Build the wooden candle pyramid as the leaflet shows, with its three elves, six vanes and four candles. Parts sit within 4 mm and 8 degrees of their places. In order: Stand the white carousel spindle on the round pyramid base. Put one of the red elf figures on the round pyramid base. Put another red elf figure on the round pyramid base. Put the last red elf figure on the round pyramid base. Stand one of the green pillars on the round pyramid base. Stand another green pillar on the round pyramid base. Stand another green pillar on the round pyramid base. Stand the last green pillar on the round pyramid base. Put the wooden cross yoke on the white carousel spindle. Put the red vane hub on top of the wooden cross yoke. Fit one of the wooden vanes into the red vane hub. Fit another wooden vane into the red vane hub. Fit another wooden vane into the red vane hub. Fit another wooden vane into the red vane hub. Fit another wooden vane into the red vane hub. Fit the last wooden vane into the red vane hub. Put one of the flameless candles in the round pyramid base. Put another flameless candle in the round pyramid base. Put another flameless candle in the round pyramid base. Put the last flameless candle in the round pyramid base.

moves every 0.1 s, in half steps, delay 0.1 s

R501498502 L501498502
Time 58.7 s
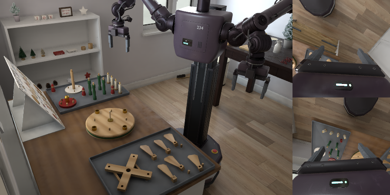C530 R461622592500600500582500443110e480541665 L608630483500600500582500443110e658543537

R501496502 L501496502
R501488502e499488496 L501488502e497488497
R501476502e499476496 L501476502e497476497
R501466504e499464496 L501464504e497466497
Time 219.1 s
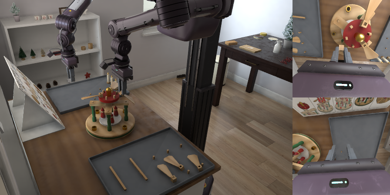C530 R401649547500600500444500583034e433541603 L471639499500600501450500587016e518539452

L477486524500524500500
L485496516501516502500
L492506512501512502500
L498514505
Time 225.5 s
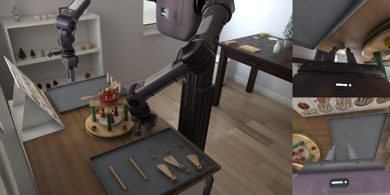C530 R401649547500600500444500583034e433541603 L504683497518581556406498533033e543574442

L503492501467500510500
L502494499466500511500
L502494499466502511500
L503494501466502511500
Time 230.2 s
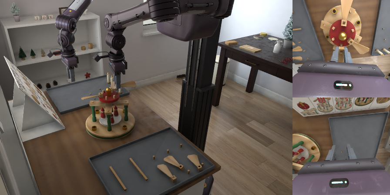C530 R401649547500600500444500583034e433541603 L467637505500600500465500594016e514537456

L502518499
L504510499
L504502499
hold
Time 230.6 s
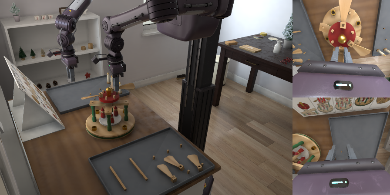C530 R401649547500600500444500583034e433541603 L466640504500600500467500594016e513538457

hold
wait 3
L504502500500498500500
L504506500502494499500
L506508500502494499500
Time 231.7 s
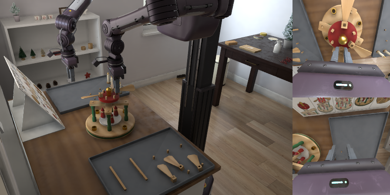C530 R401649547500600500444500583034e433541603 L466642504501600501464499593016e513540457

L502508499
L502508499
L504508500
L504506500
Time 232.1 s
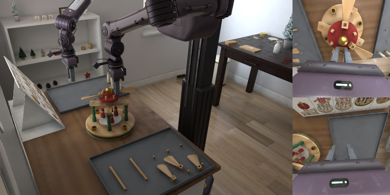C530 R401649547500600500444500583034e433541603 L466644504501600501464499593016e513541457

hold
L502500499
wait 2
L504498499500500500510
L504498499500500500507
hold
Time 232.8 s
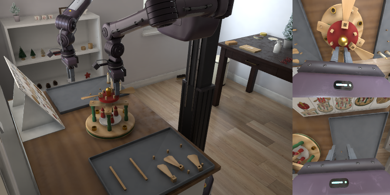C530 R401649547500600500444500583034e433541603 L466645504501600501464499593016e512542457

hold
hold
hold
hold
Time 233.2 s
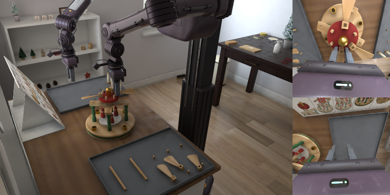C530 R401649547500600500444500583034e433541603 L466645504501600501464499593023e513542457

hold
L504474500
L509452495500502500506
L528456472500514500500
L550474447500526500500
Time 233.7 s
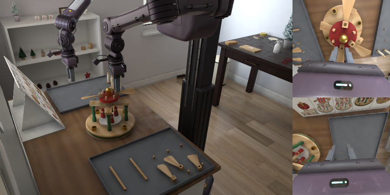C530 R401649547500600500444500583034e433541603 L468638502501600501468499595023e516537454

L564502431500532500500
L570526424500534500500
L570536424500534500500e560498454
L569536427500534500500e558496461
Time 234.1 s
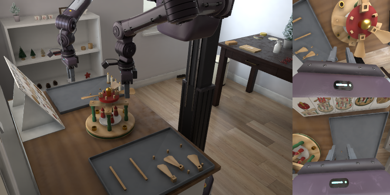C530 R402649547500600500444500583034e433541603 L483642486501600501493499600029e529535442

L567536430500536500500e564504461
L567536430501536502500e580526457
L569538427499534503500e591546457
L568538425498534501500e592542467
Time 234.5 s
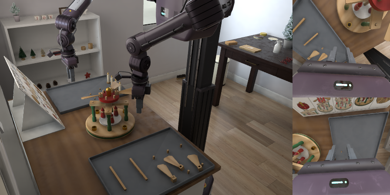C530 R401649547500600500444500583034e433541603 L496649472500600501517499598029e542537435

Re497504493 L570538424500536500500e588532477
L569538427500536500500e588526484
L567536428500536500500e584520490
L567536428498536501500e580522497
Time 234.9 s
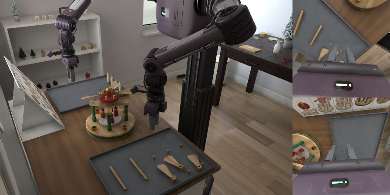C530 R402649547500600500444500583034e433541603 L511658455500600501543499590029e563545430

L567536428498536501500e572520503
L567538430500534500500e564516506
L564538431500534500500e554516507
L559536435500532500500e539510507
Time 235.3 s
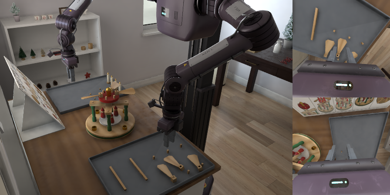C530 R402649547500600500444500583034e433541603 L526667439500600500565500576029e581549430

L549534447501526502500e519502504
L536532461499520503500
L519526478498512501500
L511522494
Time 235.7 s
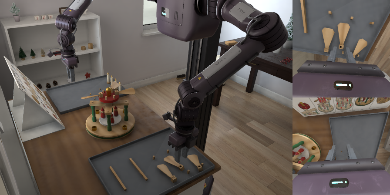C530 R402649546500600500444500583034e433541603 L536675428500600500578500562029e587551431

L503512501500502500500
L501502502
hold
hold
hold
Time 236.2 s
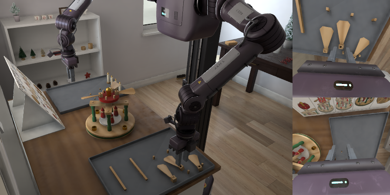C530 R402649547500600500444500583034e433541603 L536677428500600501579500561029e586551431

hold
L500498504
hold
hold
hold
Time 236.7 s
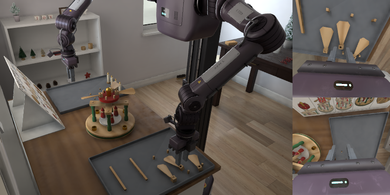C530 R402649547500600500444500583034e433541603 L536677428500600501579500561029e586551431

L503512501
L503528501
L503532501499500498500
L500530500
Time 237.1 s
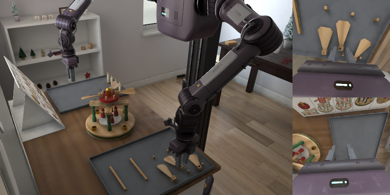C530 R402649547500600500444500583034e433541603 L536682428500600500579500561029e583554431

L503522501
L503514503
L501506502
L501500502
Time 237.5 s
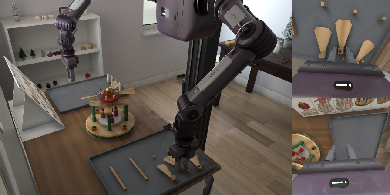C530 R402649547500600500444500583034e433541603 L536686428501600500579499561029e581556431

hold
L501498502498500501471
hold
L501498502500500500500
hold
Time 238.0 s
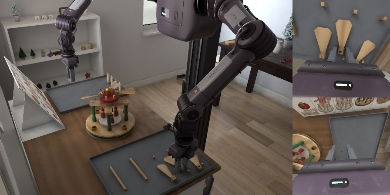C530 R402649547500600500444500583034e433541603 L536686428500600500579500561029e581556431

L501498502
hold
hold
hold
L503478501
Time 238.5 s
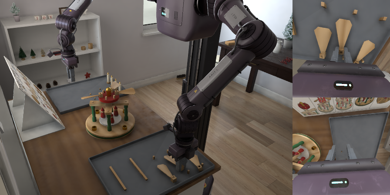C530 R402649547500600500444500583034e433541603 L536686428500600500579500561016e581556431

L501458504500498500500
L491454510500492500500
L481460518500484500500
L469464527500474500500
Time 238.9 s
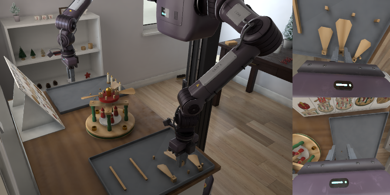C530 R402649547500600500444500583034e433541603 L535678429500600500576500565016e585552431

L460470535500466500500
L457472538500464500500
L458474537500464500500
L457474538500464500500
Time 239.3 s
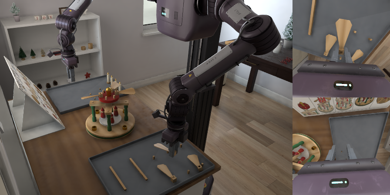C530 R401649547500600500444500583034e433541603 L526672436500600500557500582016e581552430

L457476540500464500500
L458476537500464500500
L458476537500464500500e454498498
L457474538500464500500e454496498
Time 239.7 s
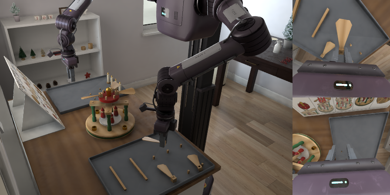C530 R402649547500600500444500583034e433541603 L516666444500600500532500595016e573553430

L457474538500464500500
L458474537500464500500
L458476537500464500500
L458476537500464500500
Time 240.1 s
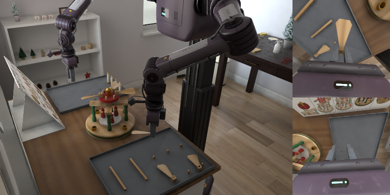C530 R401649547500600500444500583034e433541603 L506661452500600500505500600016e565553430

L458476537500464500500
L457474538500464500500
L457474538500464500500
L458474537500462500500
